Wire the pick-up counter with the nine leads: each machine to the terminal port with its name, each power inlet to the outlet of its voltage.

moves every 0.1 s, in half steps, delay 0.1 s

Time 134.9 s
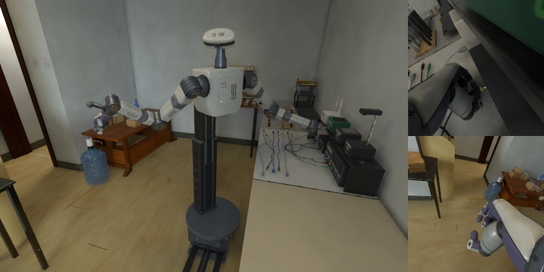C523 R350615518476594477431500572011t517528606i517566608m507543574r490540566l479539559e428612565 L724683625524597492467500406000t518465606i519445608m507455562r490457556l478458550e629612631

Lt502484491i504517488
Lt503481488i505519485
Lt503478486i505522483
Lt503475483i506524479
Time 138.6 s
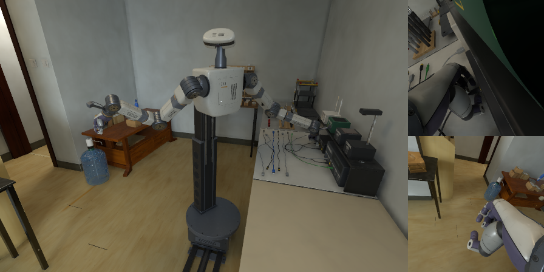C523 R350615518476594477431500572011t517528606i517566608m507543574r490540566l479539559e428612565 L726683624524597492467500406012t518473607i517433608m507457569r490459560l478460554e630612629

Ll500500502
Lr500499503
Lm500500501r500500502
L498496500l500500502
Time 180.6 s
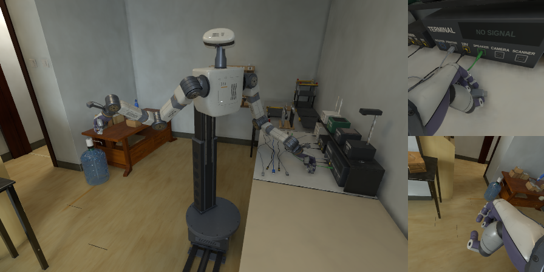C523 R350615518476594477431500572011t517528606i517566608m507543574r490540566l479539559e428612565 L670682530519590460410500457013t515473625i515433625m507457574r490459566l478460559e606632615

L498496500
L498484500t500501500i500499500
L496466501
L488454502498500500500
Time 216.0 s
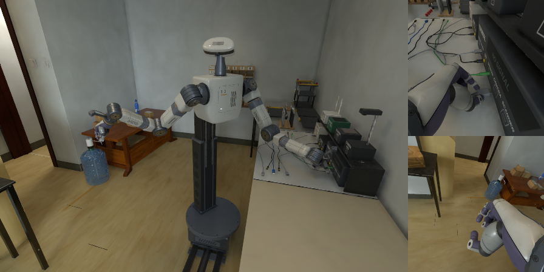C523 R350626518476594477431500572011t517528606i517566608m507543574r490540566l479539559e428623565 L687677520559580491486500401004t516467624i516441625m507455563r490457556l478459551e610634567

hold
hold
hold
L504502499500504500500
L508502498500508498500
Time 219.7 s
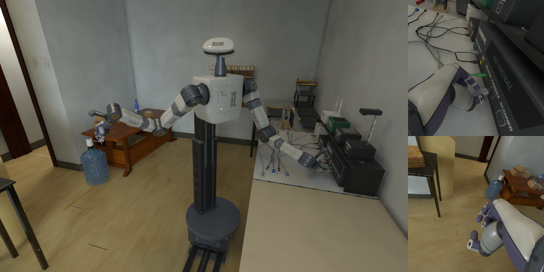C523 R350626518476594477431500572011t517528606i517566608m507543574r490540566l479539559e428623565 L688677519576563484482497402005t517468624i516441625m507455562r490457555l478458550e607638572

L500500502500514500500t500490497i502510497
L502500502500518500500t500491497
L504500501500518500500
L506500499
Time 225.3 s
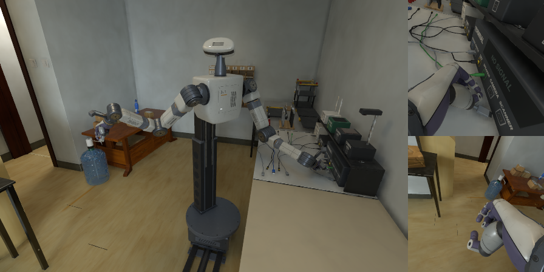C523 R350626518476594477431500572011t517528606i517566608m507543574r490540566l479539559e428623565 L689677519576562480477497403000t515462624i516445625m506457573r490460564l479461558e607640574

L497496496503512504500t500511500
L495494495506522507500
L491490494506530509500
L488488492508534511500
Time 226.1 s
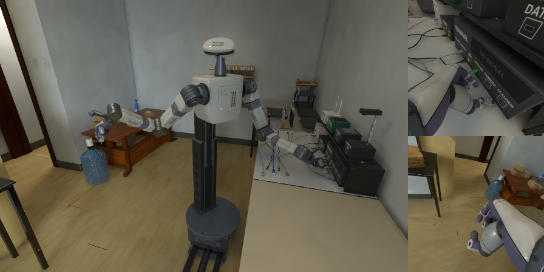C523 R350626518476594477431500572011t517528606i517566608m507543574r490540566l479539559e428623565 L685675516557572461444500417015t515474624i515432625m506457574r490460566l478461560e607643589

L490496490508536511500e521496541
L492496491508530509500
L494498493505524505500
L497498495503514504500
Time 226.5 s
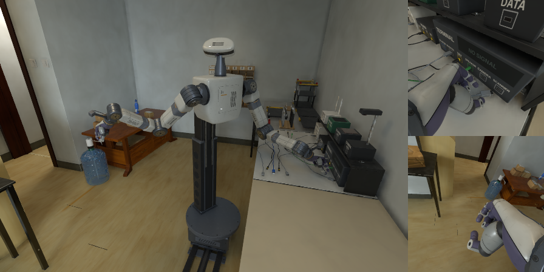C523 R350626518476594477431500572011t517528606i517566608m507543574r490540566l479539559e428623565 L682674513542578454426500433015t515474624i515432625m506457574r490460566l478461560e611642595

hold
hold
hold
L510510498500502500500t500498500i500503500
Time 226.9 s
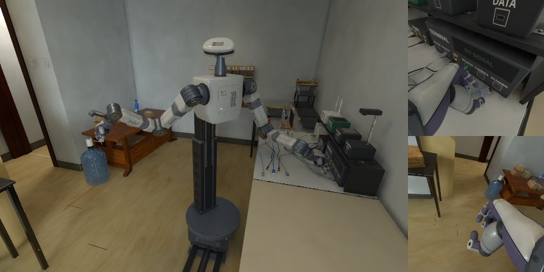C523 R350626518476594477431500572011t517528606i517566608m507543574r490540566l479539559e428623565 L682674513540579453423500436015t515474624i515432625m506457574r490460566l478461560e611642596

L520520498500504500500t500492498i501509498m500500498r500500499l501500498
L530530496500504500500t500499500i500501500m500499500r501500500l501500500
L534534495500504500500i500498500m500500501
L524532497500504500500m500500501r500500501
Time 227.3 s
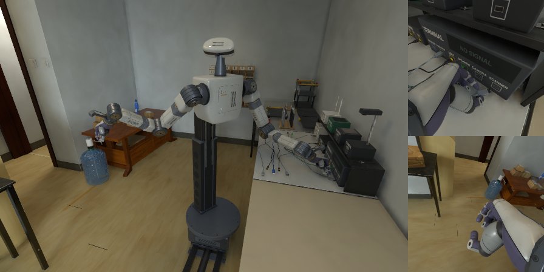C523 R350626518476594477431500572011t517528606i517566608m507543574r490540566l479539559e428623565 L686678512538579452422500438009t515471623i515436625m506456573r490460566l479461559e612641595

L510524500
L502516500
L500512498
hold
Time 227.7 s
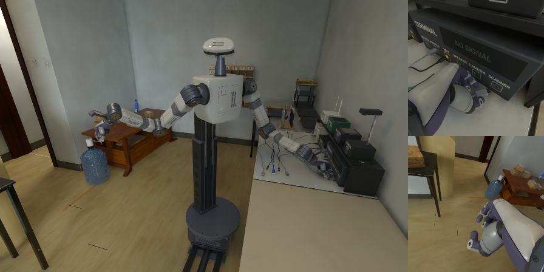C523 R350626518476594477431500572011t517528606i517566608m507543574r490540566l479539559e428623565 L688683512538579451421500439013t515473624i515434625m506456574r490460566l479461560e613641594

hold
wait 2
Lt500496500i500505500
Li501509500
Lt500496500i500504500
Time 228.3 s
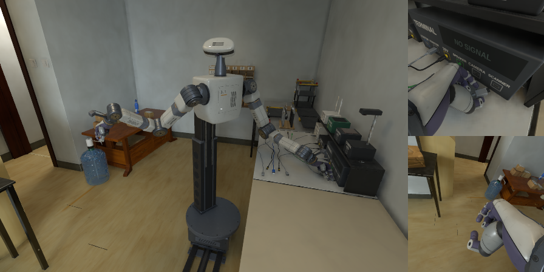C523 R350626518476594477431500572011t517528606i517566608m507543574r490540566l479539559e428623565 L688683512538579451421500439010t515471624i515436625m506457574r490460566l479461560e613641594

Lt500496500i500505500
Lt500496499i500505499r500500499
Lt501485495i503516494m500500497r500500497l500500498
Lt503475490i505525488l500500497
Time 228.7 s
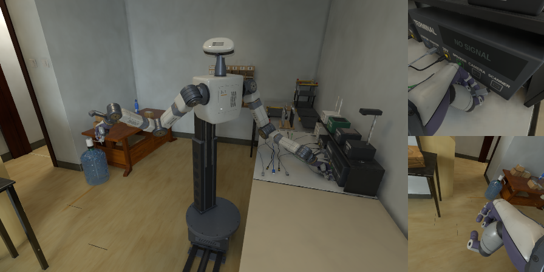C523 R350626518476594477431500572011t517528606i517566608m507543574r490540566l479539559e428623565 L688683512538579451421500439005t515469624i516440626m506457574r490460566l479461560e613641594

Lt503473489i505527487m500500497r500500497
L498500500t503472488m500500497r500500497l501500497
L495496503m500500497r500500497
L491492504m500500497r500500497l501500498
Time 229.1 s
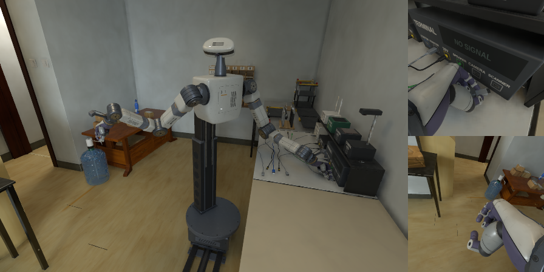C523 R350626518476594477431500572011t517528606i517566608m507543574r490540566l479539559e428623565 L688683512538579451421500439003t515467624i516442625m506456570r490460562l479461557e613641594

L489484504t504473489i505527487m500500497r500500497l500500498
L486476503
L487472505m500500497r500499497l500500498
L489472504e504498511
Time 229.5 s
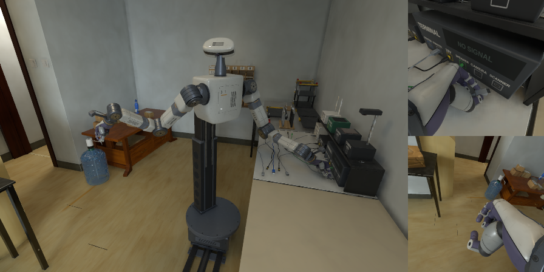C523 R350626518476594477431500572011t517528606i517566608m507543574r490540566l479539559e428623565 L686679513538579451421500439003t515467624i516442625m506456567r490460559l479461554e612642596

L495482503m500500497l500499498
L498492500
Lm500499498r499499499l500499499
hold
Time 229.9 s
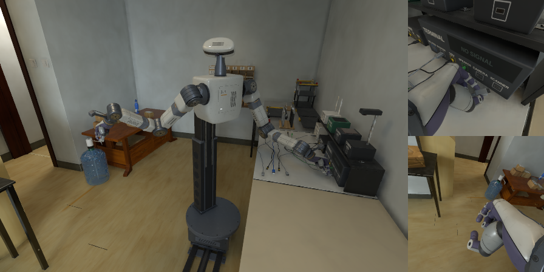C523 R350626518476594477431500572011t517528606i517566608m507543574r490540566l479539559e428623565 L685676513538579451421500439003t515467624i516442625m507456564r490459557l479460552e613641597

hold
L500500502500494500500r500498499l500499499
L501500504500486500500
L501500506500474500500
L502502508500468500500
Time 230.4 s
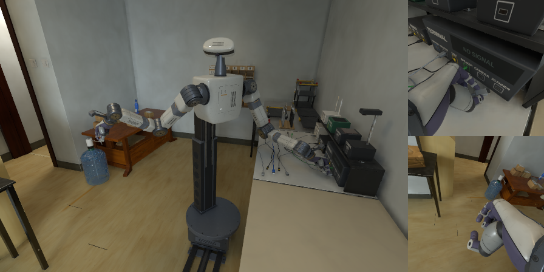C523 R350626518476594477431500572011t517528606i517566608m507543574r490540566l479539559e428623565 L685676514541579454425500434004t515467624i516442625m507455563r490457556l478458551e612641596

L502502510500464500500
L502500512500464500500
L502500512500462500500
L504500511500464500500
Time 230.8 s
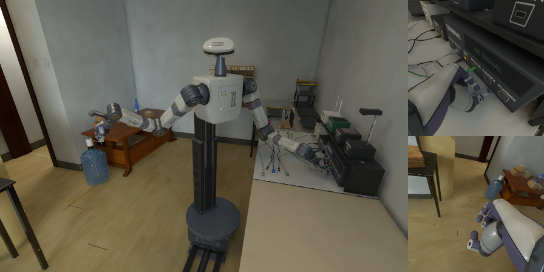C523 R350626518476594477431500572011t517528606i517566608m507543574r490540566l479539559e428623565 L686676516551579465444500417004t515467624i516442625m507455563r490457556l478458551e609642587

L504502509500464500500
L504502507500464500500
L506500507500468500500
L509500504500476500500
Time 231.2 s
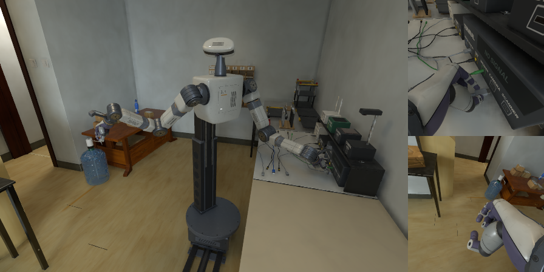C523 R350626518476594477431500572011t517528606i517566608m507543574r490540566l479539559e428623565 L687677519559579480469500405004t515467624i516442625m507455563r490457556l478458551e608639575

L511500502500486500500
L512500500
L508500498
hold
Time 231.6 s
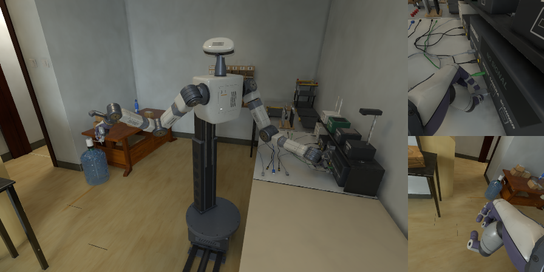C523 R350626518476594477431500572011t517528606i517566608m507543574r490540566l479539559e428623565 L689677519560579484475500403004t515467624i516442625m507455563r490457556l478458551e609637571

hold
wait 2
L504500499
L506500499
L508500498
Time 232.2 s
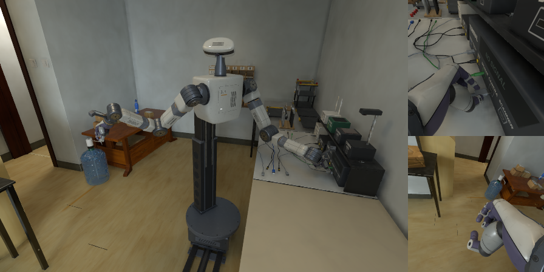C523 R350626518476594477431500572011t517528606i517566608m507543574r490540566l479539559e428623565 L690677519560579484475499403004t515467624i516442625m507455563r490457556l478458551e610637571

L508500498
L508500498
L508500498
hold
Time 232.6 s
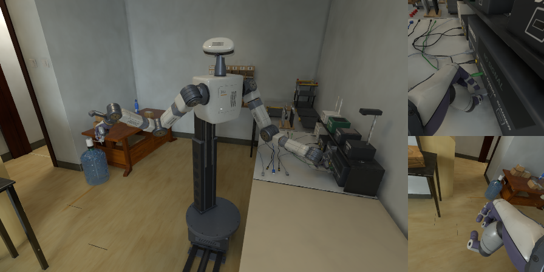C523 R350626518476594477431500572011t517528606i517566608m507543574r490540566l479539559e428623565 L690677519560579484475500403004t514467624i516442625m507455563r490457556l478458551e610636570

hold
hold
L505500497500498500500t507466483i507534481
L505500495500494500500t508464482i508535480
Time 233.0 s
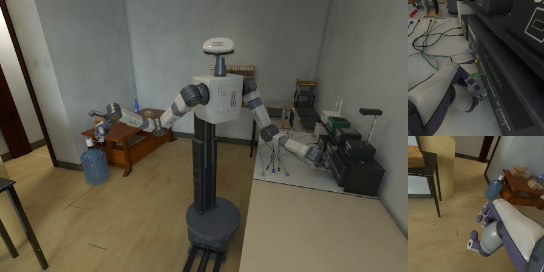C523 R350626518476594477431500572011t517528606i517566608m507543574r490540566l479539559e428623565 L691677519560579484475500403003t514467624i516442625m507455563r490457556l478458551e611636570

L507500493500492500500
L509502492500492500500i508536479
L511502492500490500500
L511500494500490498500
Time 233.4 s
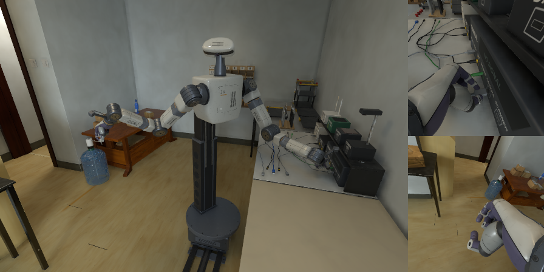C523 R350626518476594477431500572011t517528606i517566608m507543574r490540566l479539559e428623565 L691677518560579488480500402003t514466623i516442625m507455563r490457556l478458551e611634567

L511500494
L511502496
hold
hold
L513506495
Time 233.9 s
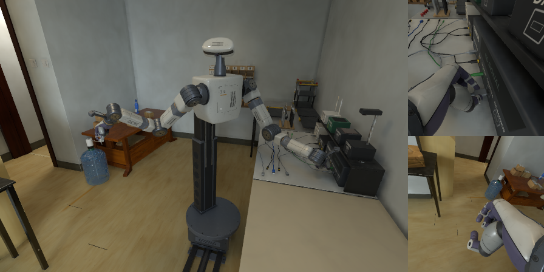C523 R350626518476594477431500572011t517528606i517566608m507543574r490540566l479539559e428623565 L691677518561579490484500401003t513466623i516441625m507455563r490457556l478458551e611633565

L516508497
L516504497
L516498497
L515496495
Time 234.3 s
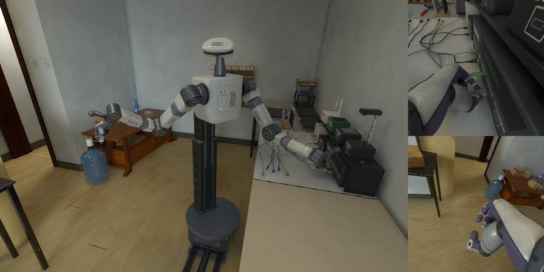C523 R350626518476594477431500572011t517528606i517566608m507543574r490540566l479539559e428623565 L691677518561579490484500401003t513466623i516441625m507455563r490457556l478458551e612632564

L515496495
L513500495t511465482i508536479
L513506495
L513510495
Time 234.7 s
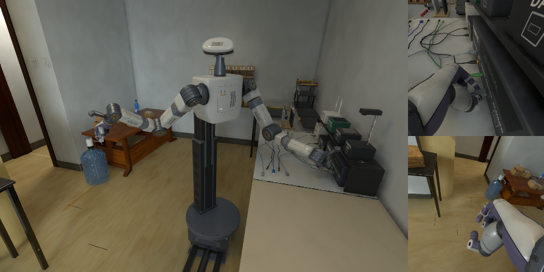C523 R350626518476594477431500572011t517528606i517566608m507543574r490540566l479539559e428623565 L691676518561579490484500401003t513466623i516441625m507455563r490457556l478458551e612632564

L514510497
L514504497
L513500495
L515496495
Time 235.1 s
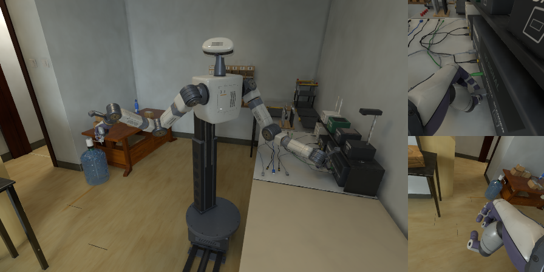C523 R350626518476594477431500572011t517528606i517566608m507543574r490540566l479539559e428623565 L691677518561579490484500401003t513466623i516441625m507455563r490457556l478458551e612632564

L515496495
L516500497
L514506497
hold
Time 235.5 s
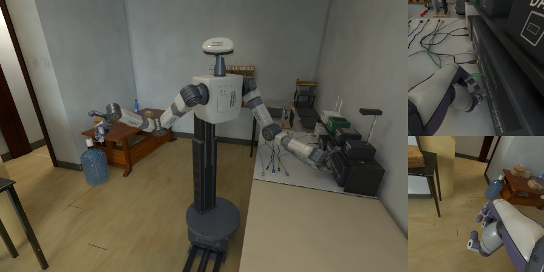C523 R350626518476594477431500572011t517528606i517566608m507543574r490540566l479539559e428623565 L692676518561579490484500401003t513466623i516441625m507455563r490457556l478458551e612632564

hold
hold
L515508495t511465482
L517512494
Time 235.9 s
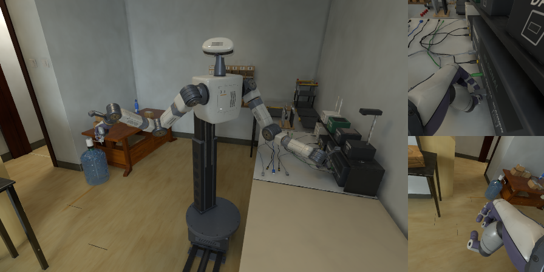C523 R350626518476594477431500572011t517528606i517566608m507543574r490540566l479539559e428623565 L692676518561579490484500401003t513466623i516441625m507455563r490457556l478458551e612632564

L517508494
L518500496t507465483
L520496496
L520494496e514492499
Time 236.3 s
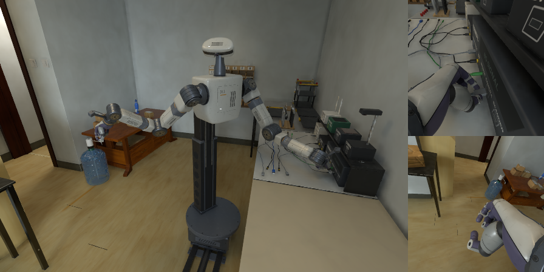C523 R350626518476594477431500572011t517528606i517566608m507543574r490540566l479539559e428623565 L692677518561579490484500401002t512465623i516441625m507455563r490457556l478458551e612632564

L515500495e514492499
L515504495
L513508495
L513510495
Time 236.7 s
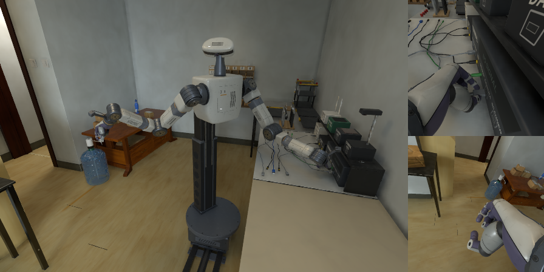C523 R350626518476594477431500572011t517528606i517566608m507543574r490540566l479539559e428623565 L692676518561579490484500401002t510465623i516441625m507455563r490457556l478458551e613631564

L513508493
L513502493t512466483
L515498493
L515496493
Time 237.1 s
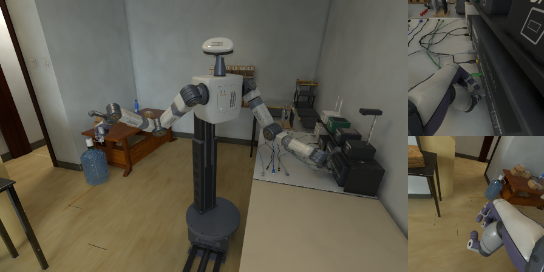C523 R350626518476594477431500572011t517528606i517566608m507543574r490540566l479539559e428623565 L692677518561579490484500401002t510465622i516440625m507455563r490457556l478458551e613631564

L515500493
L513504493
L513506493
hold
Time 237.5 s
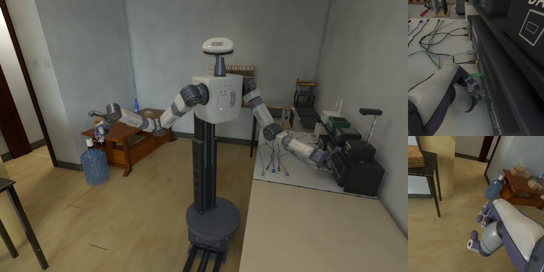C523 R350626518476594477431500572011t517528606i517566608m507543574r490540566l479539559e428623565 L693676518561579490484500401002t510465622i516441625m507455563r490457556l478458551e613631564

hold
L513504491498494500500t513466483
L514504489498486500500
L514506489
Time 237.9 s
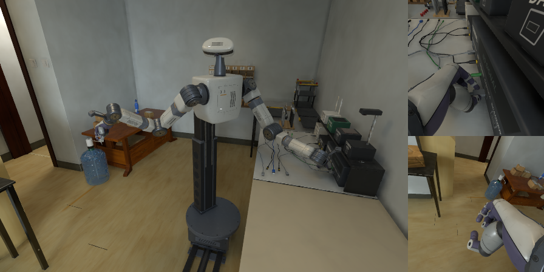C523 R350626518476594477431500572011t517528606i517566608m507543574r490540566l479539559e428623565 L693677518561579492487500401002t510464622i516440625m507455563r490457556l478458551e614629561

L514508491500496498500
hold
L513500493
L515496493
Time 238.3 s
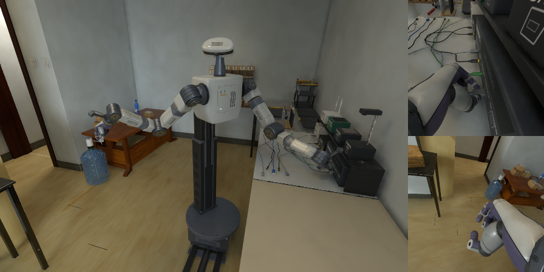C523 R350627518476594477431500572011t517528606i517566608m507543574r490540566l479539559e428623565 L693677517561579494491500400001t510464622i516440625m507455563r490457556l478458551e614628560

L515496493t514467483i508537479
L515500495
L513506495
L513508495
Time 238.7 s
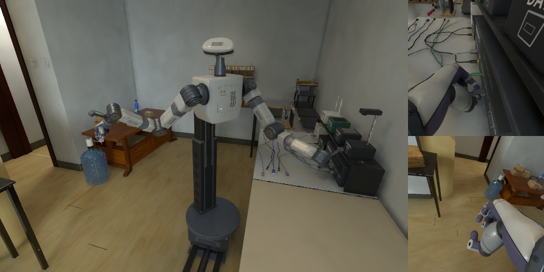C523 R350626518476594477431500572011t517528606i517566608m507543574r490540566l479539559e428623565 L693676517561579494491500400002t511464622i516440625m507455563r490457556l478458551e614628560

L513510495
L513506495
L513502493
L513498493
